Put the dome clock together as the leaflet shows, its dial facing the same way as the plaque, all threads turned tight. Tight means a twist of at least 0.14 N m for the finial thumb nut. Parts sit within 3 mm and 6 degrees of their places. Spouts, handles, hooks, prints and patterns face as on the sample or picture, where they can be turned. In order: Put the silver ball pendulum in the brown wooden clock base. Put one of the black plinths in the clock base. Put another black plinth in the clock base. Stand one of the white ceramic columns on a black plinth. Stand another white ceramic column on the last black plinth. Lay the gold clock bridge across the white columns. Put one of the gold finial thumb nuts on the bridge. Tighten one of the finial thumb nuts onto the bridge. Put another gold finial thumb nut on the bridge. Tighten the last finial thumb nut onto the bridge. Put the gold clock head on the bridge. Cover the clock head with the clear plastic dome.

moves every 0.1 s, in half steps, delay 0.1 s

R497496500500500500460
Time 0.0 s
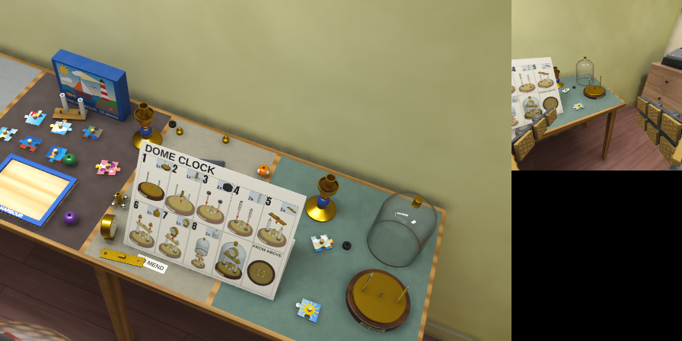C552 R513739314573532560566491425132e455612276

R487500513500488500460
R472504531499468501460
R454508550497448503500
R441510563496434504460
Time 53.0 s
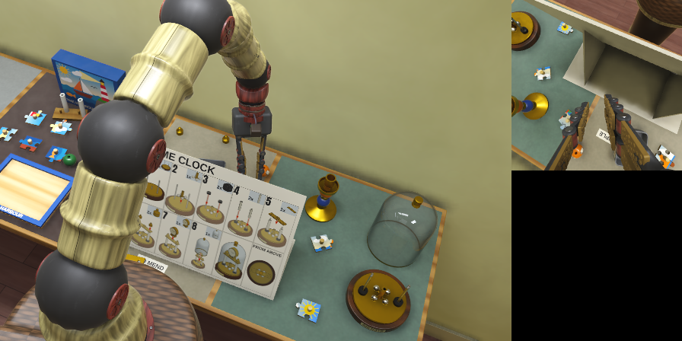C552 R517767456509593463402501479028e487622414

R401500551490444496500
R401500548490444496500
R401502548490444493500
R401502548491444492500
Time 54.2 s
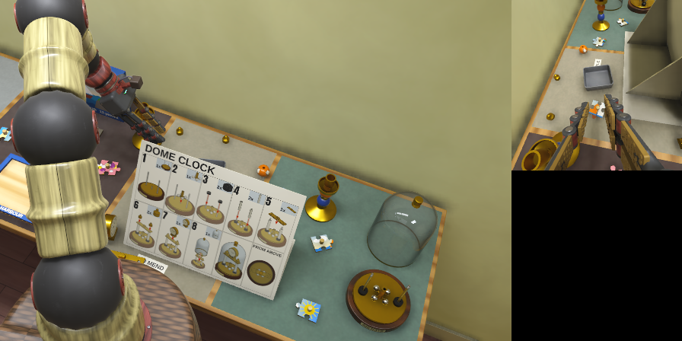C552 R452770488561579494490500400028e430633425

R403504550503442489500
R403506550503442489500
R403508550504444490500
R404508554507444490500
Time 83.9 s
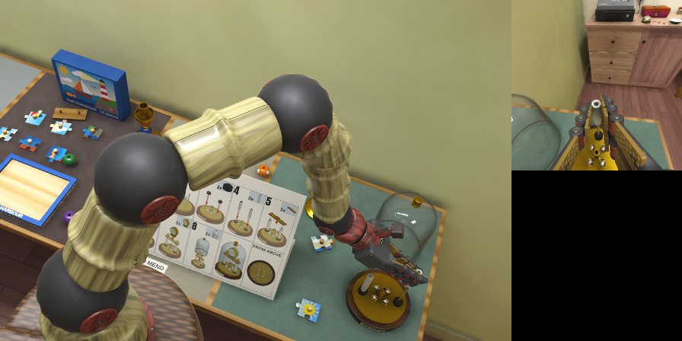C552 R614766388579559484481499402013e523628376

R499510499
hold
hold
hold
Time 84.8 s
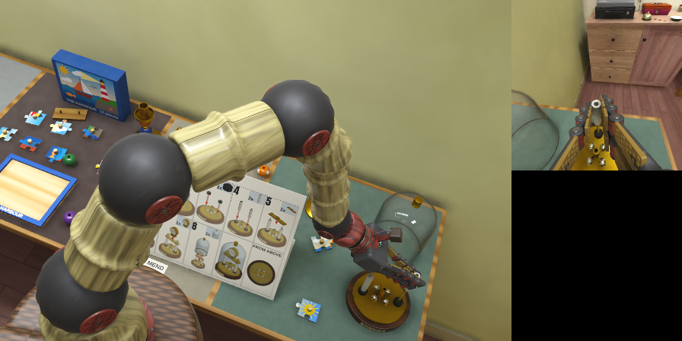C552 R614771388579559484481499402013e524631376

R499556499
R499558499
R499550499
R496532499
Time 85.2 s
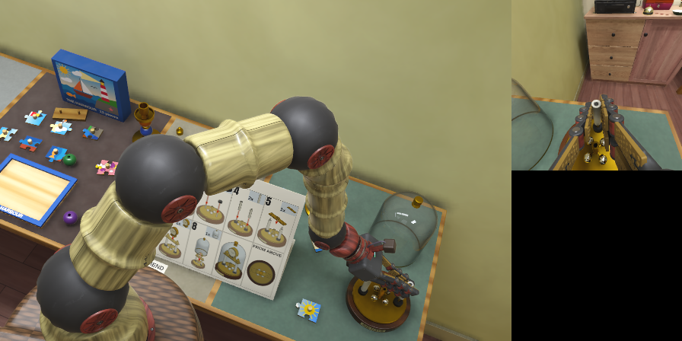C552 R614783388579559484481499402013e528641379

R496516499
hold
R497500497
hold
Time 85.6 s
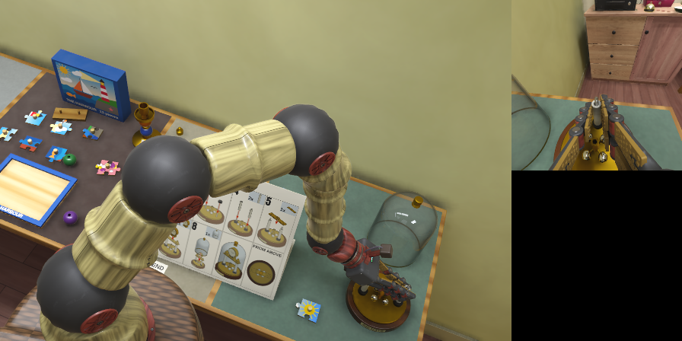C552 R614787388579559484481499402013e529646380

hold
R499496499500500500514
hold
hold
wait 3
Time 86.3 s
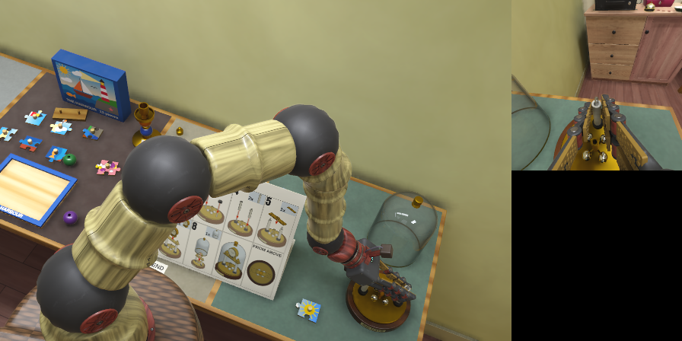C552 R614787388579559484481499402021e529646380

hold
hold
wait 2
R484470501
R467444504500500500497
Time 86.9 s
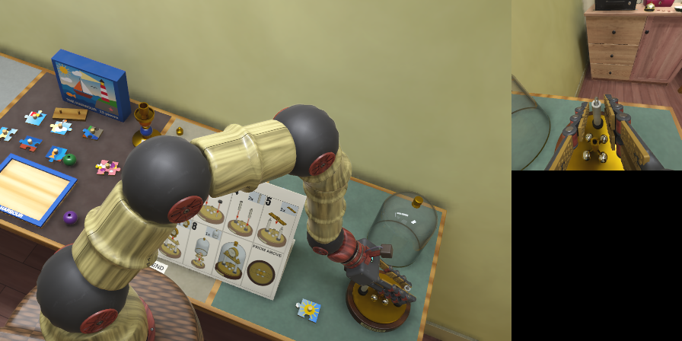C552 R614787388579559484481499402028e529646380

R439430504503500506500
R414438502503502511500
R400448502501502516500
R394458505503500520500
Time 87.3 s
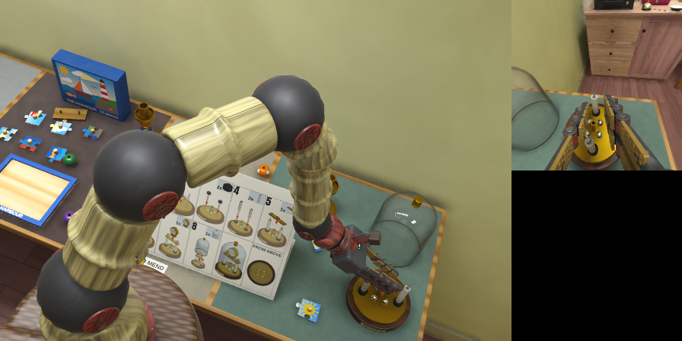C552 R600774389576563485481500402025e521632379

R393460503503500520500
R393460503503500520500
R390464503504500521500
R388466505506502523500
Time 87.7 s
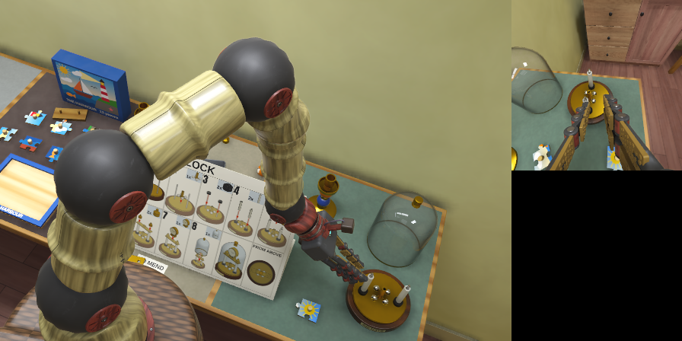C552 R577766390566574487481499402025e508616378

R387472506504502527500
R387478509506500531500
R387488512507500535500
R390494515507500538500
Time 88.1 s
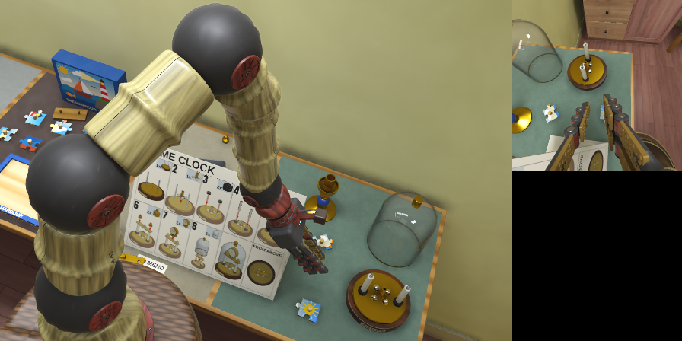C552 R554761392551586490481499402025e497603375

R395502517509500540500
R400510519509500540500
R398516520509500540500
R393520520507500538500
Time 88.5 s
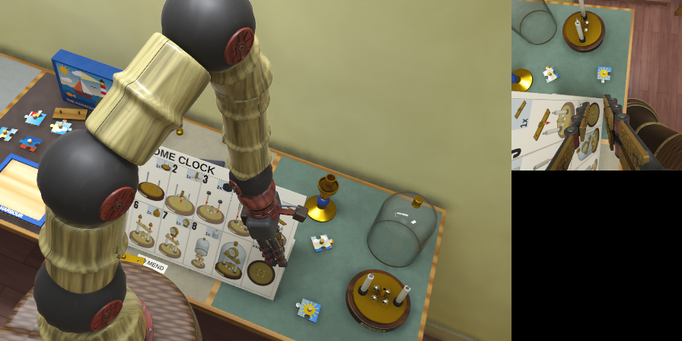C552 R532762395526596494480500402025e494594376

R390524520507500532500
R387528520507500527500
R386530519506500520500
R387532517503500514500
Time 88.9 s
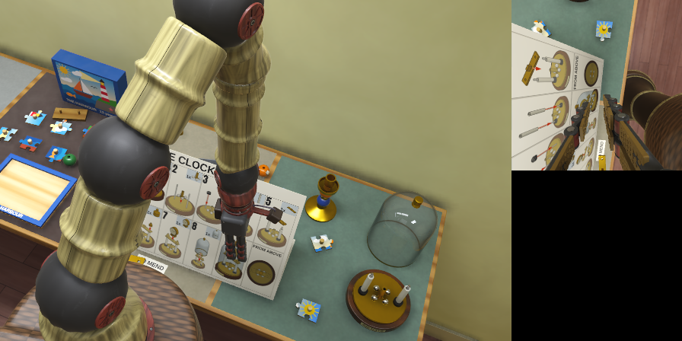C552 R510767400505600498480499402025e496593386

R393532515
R400532513
R398532512503500503500
R395532515
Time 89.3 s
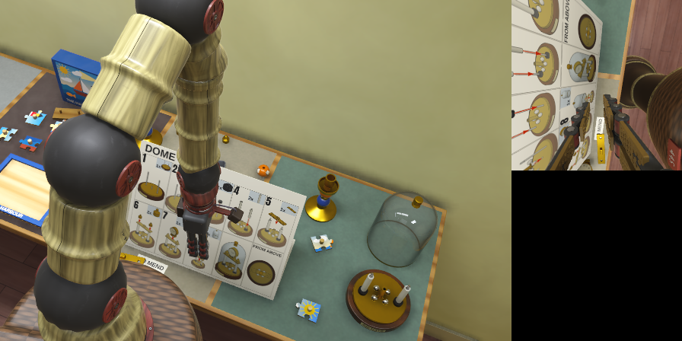C552 R488773404502600499480499402025e484599392

R393534517
R391536519
R391534519
R393534517
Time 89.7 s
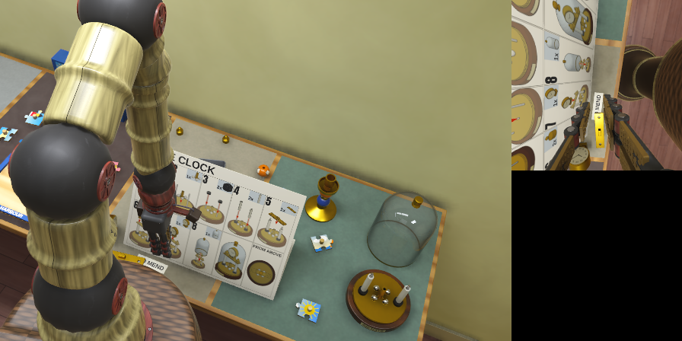C552 R466781408502600499480499402025e465606395

R397532516
R404530515501500504500
R422524510
R445518507
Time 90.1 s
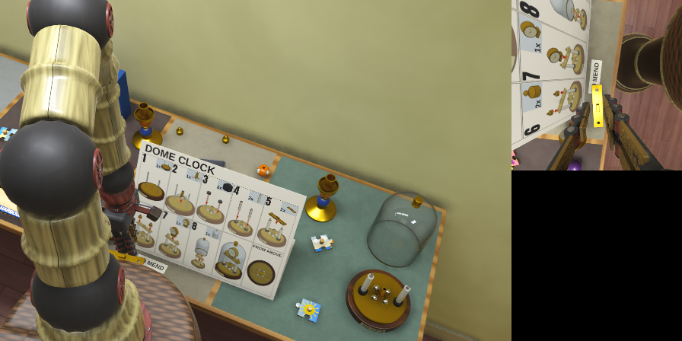C552 R445788411501600499480499402025e447613399

R469508506
R489502500
hold
hold
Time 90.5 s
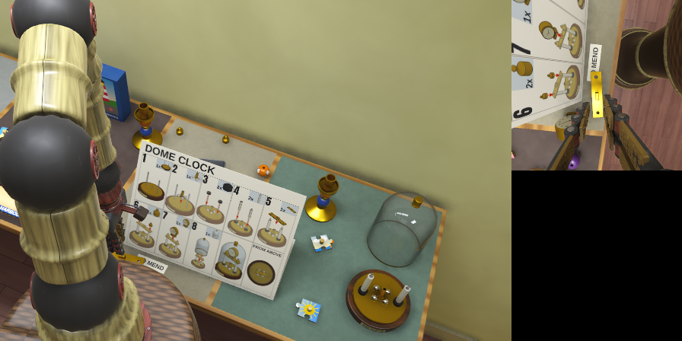C552 R439790413501600499480500402025e441616401

R501498496
hold
R501514496
R503536497
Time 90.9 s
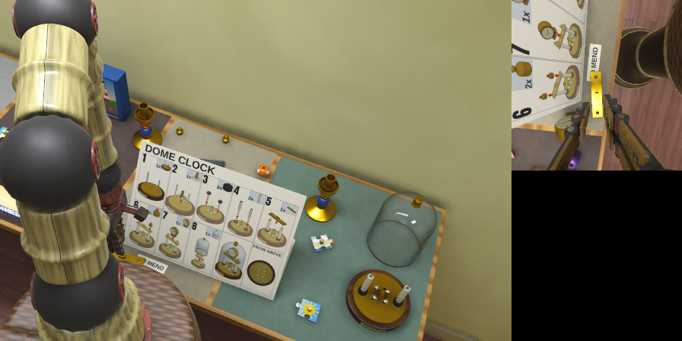C552 R439790412500600500480500402025e441616401

R503550497
R503552500
R501544499503500500500
R501530499
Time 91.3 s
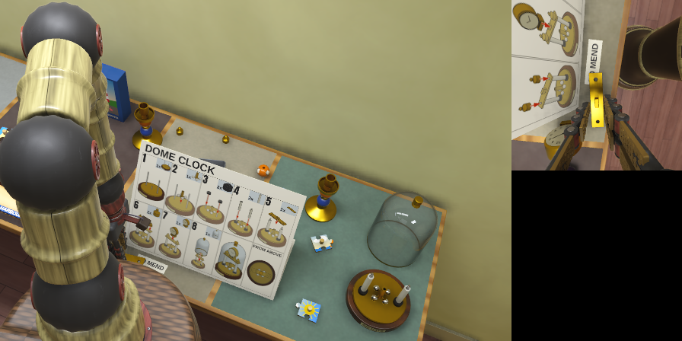C552 R439801412500600499480499402025e441626402

R501514496
hold
R501500499
R501500499500500500476
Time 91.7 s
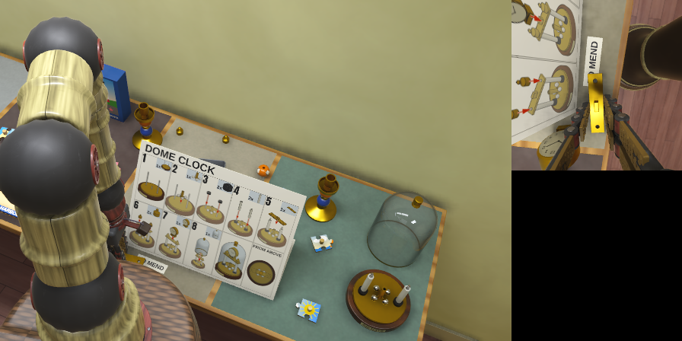C552 R439804412500600500480500402025e441630399

R501500499
hold
hold
hold
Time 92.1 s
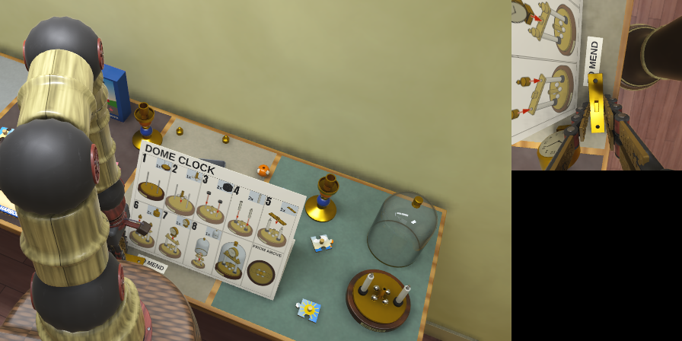C552 R439804412500600500480500402024e441630400

hold
hold
hold
hold
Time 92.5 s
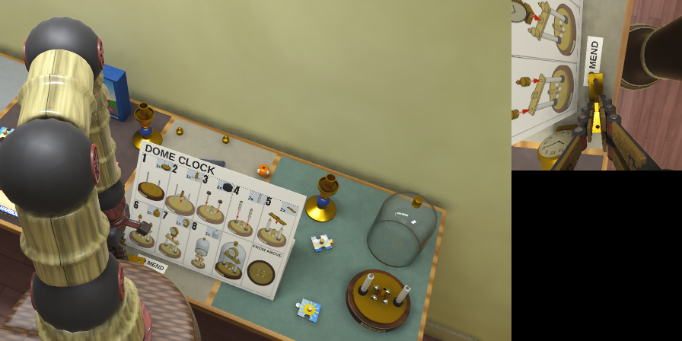C552 R439804412500600500480500402008e441630400

hold
hold
hold
R506474497499500501500
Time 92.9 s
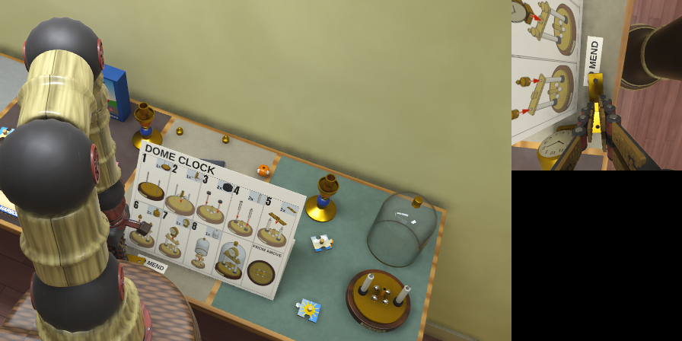C552 R439804412500600500480500402007e441631400

R514450494496500501500
R545442483492500503500
R578450470490502501500
R599456466490504501500
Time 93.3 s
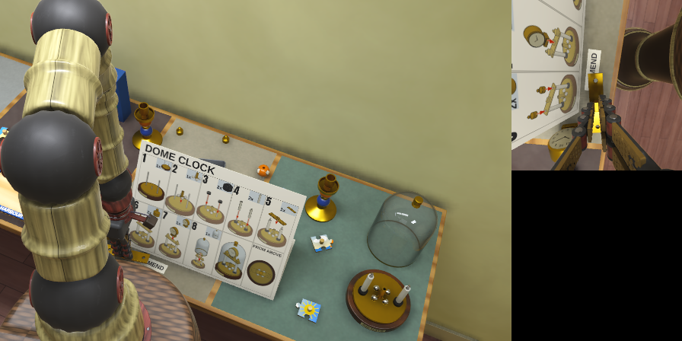C552 R445795410499600496480496402007e445622405

R606456467492504500500
R609462467
R610466471
R612468473500502497500
